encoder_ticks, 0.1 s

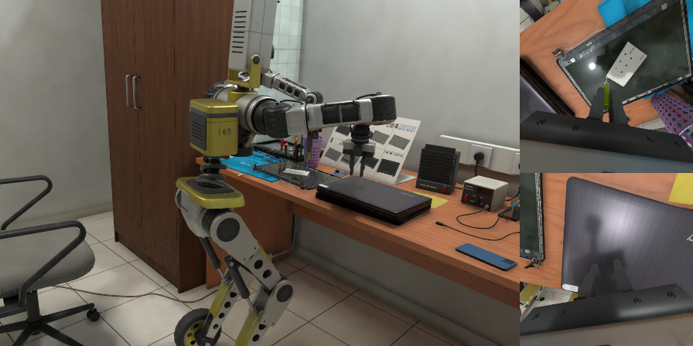R joints 103 36 -111 100 -83 72 23, 459 -143 856, 4 4 -100, 62 -79 0, 26. L joints 112 32 -116 103 -75 74 36, 433 131 889, -1 3 -100, 48 88 2, 10. Torso joints 336. Base. Camera -671 -1324 1320, 49 82 -29, 86 -50 4
3215,2462,781,3186,1101,2865,2308,26,3318,2412,725,3216,1195,2894,2453,10,336,0,0,2048

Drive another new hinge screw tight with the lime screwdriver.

3215,2462,781,3186,1101,2865,2308,26,3344,2361,702,3232,1225,2862,2815,0,336,0,0,2048
